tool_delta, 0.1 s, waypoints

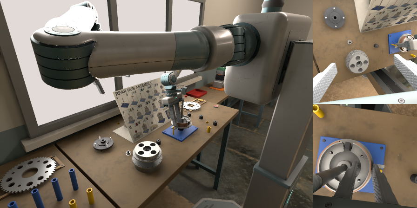R 125 505 889, 21 96 -18, -67 1 -74, 31. L -171 205 699, 27 95 17, 63 -31 71, 128. Base. Camera 579, 0 40 92, 100 -1 0

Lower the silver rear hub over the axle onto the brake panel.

R500500501500500499501 L516527511502500502500 B500500500
